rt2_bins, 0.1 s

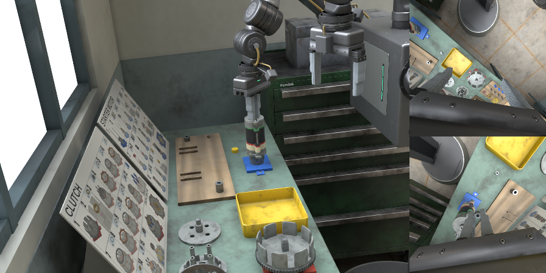R 462 -35 995, 1 0 -100, 72 69 1, 12. L 319 271 1160, 0 0 -100, -47 88 0, 110. Base. Camera 638 1266 1490, -2 -92 -39, -99 6 -10

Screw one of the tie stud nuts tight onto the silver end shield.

0 126 123 131 127 129 141 255 128 128 128 128 128 128 0 128 128 128
